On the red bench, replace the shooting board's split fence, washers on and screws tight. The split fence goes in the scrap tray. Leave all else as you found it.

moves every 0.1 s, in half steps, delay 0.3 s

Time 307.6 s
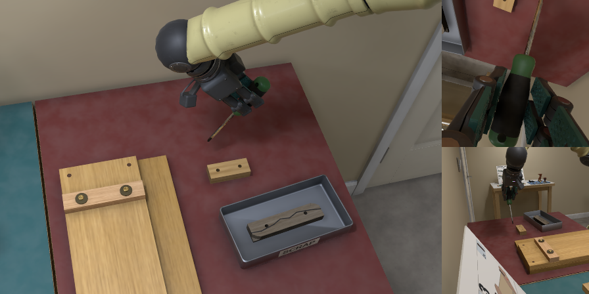C555 R531724439554581521467497594032e595609398

R441540534490504537500
R438542535492506536500
R436544535492506536500e516562536
R434546534490506537500
R432548533490506537500
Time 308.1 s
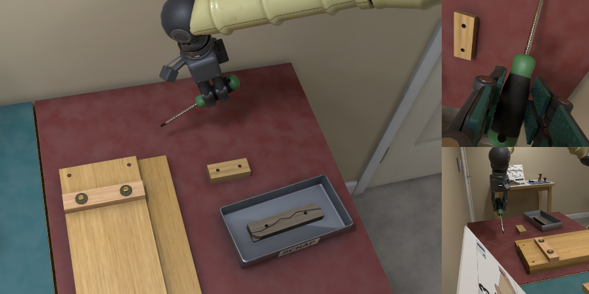C555 R515734450525596511474496596032e601621408

R426550531490506537500
R423552529492506536500
R426552528493506534500e497582525
R434554524494504533500
R455562515497502522500
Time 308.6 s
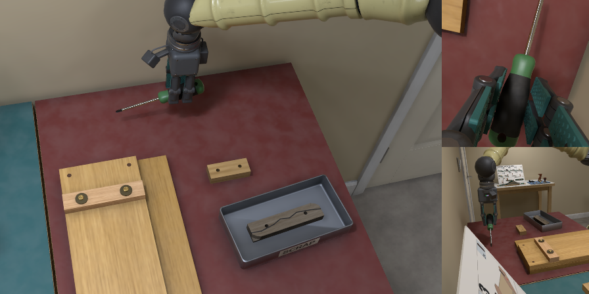C555 R496747459493600500481498598032e602639417

R478564504499502512500
R491552499
R498534496
R500518497
R500508497500500500528
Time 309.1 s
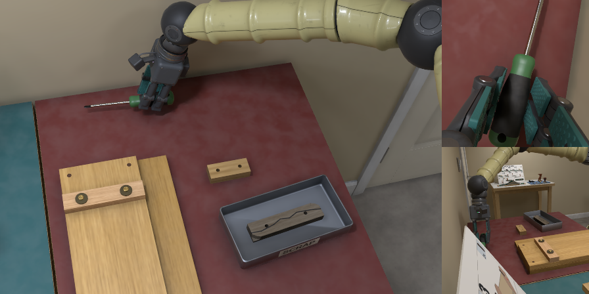C555 R482763465471596496485500599032e599658421

hold
hold
hold
hold
hold
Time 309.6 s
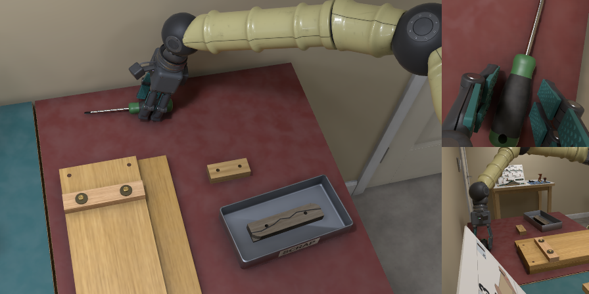C555 R482768464470595496485500599049e598661421

R504484501
R510464500
R512442501e523472502
R510426500
R504414501
R501408498
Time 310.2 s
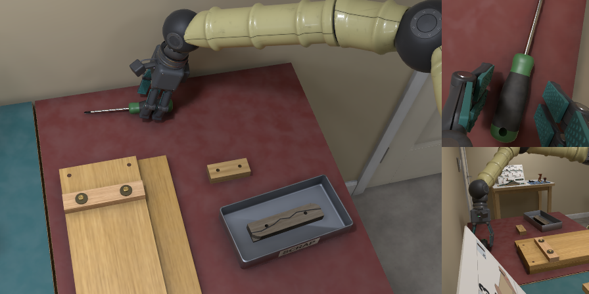C555 R483764465470595496485500599060e600658421

R500422497
R500440497
R498468499e506492499
Re503504502
hold
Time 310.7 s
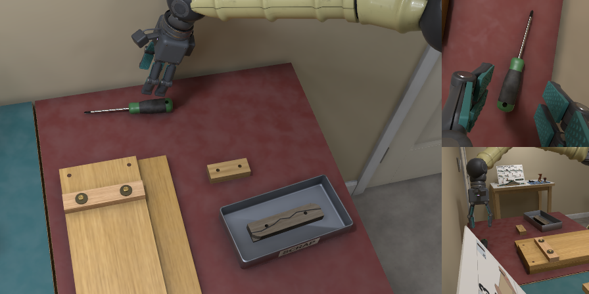C555 R484742465470595496485499599060e605646420

hold
hold
hold
hold
R500500500
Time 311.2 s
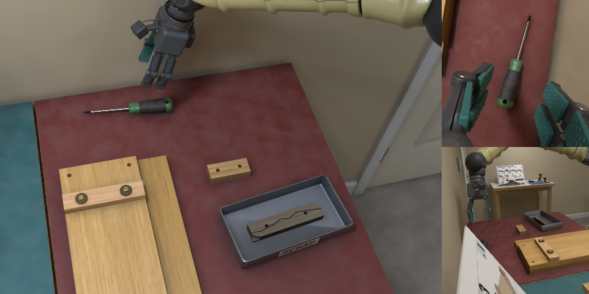C555 R484738465470595496485500599060e606645420

hold
hold
hold
hold
hold
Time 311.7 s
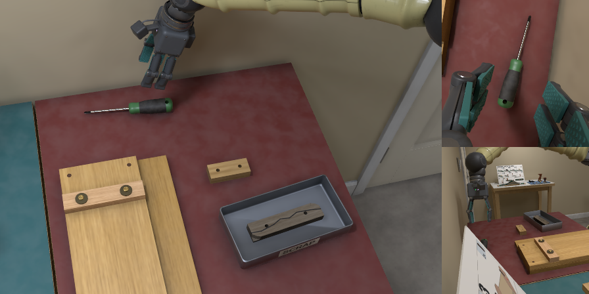C555 R484738465470595496485500599060e606645420

hold
hold
hold
hold
hold
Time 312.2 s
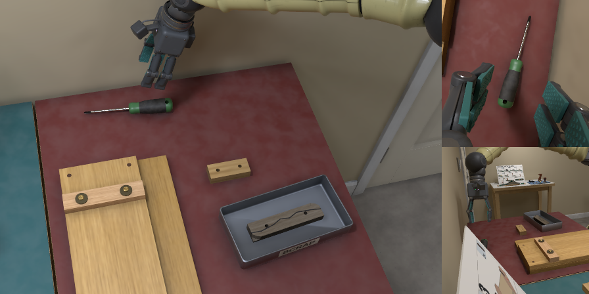C555 R484738465470595496485500599060e606645420

done
